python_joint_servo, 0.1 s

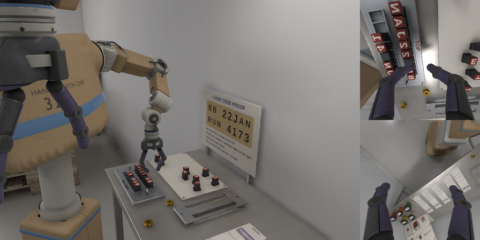R joints 160 36 -146 104 -76 48 47, 339 -372 480, 0 0 -100, 0 100 0, 126, tips 0 -74 146, 0 74 147. L joints 59 67 -107 127 -57 -36 -2, 180 359 76, 0 0 -100, 79 61 0, 29, tips 0 23 146, 0 -23 147. Torso joints 704. Base. Camera 580 -618 630, -26 92 -30, 96 28 0
right.servo_j([2.793, 0.629, -2.543, 1.816, -1.334, 0.839, 0.813])
right.gripper.move(0.126)
right.move_thumb(0.000, -0.074, 0.146)
right.move_index(0.000, 0.074, 0.147)
left.servo_j([1.034, 1.176, -1.871, 2.219, -0.987, -0.626, -0.034])
left.gripper.move(0.029)
left.move_thumb(0.000, 0.023, 0.146)
left.move_index(0.000, -0.023, 0.147)
torso.move(0.704)
base.move(0.000, 0.000, 0.000)

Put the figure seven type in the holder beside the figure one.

right.servo_j([2.795, 0.631, -2.542, 1.820, -1.334, 0.838, 0.814])
left.servo_j([1.140, 1.085, -1.860, 2.054, -1.031, -0.478, -0.112])
left.move_index(0.000, -0.023, 0.146)
